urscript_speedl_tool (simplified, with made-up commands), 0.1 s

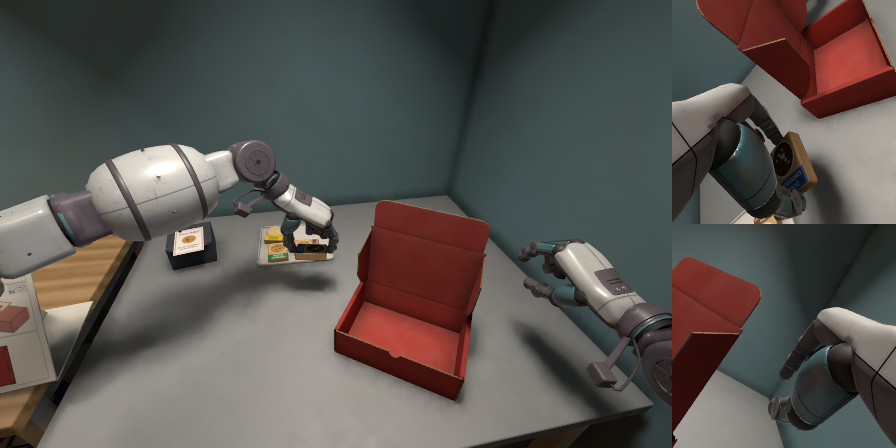R 369 402 439, -12 65 75, -12 -76 64, 15, tips 22 33 153, 23 83 155, 9 54 93. L -58 464 588, -2 98 18, -100 -2 1, 46, tips 21 -12 153, 21 -101 155, 9 -56 78. Base. Head 5 34. Camera 600, 0 56 83, 100 0 0

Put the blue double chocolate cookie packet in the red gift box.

right: speedl(in_tool([0.000, 0.000, 0.000, 0.00, 0.00, 0.00]), a=5)
right: rq_move(224)
right: set_thumb([0.000, 0.000, 0.000])
right: set_index([0.000, 0.000, 0.000])
right: set_middle([0.000, 0.000, 0.000])
left: speedl(in_tool([0.226, -0.041, -0.032, 0.07, 0.27, 0.17]), a=5)
left: rq_move(189)
left: set_thumb([0.000, 0.000, 0.000])
left: set_index([0.000, 0.000, 0.000])
left: set_middle([0.000, 0.000, 0.000])
set_base([0.000, 0.000, 0.00])
set_head([0.00, 0.00])
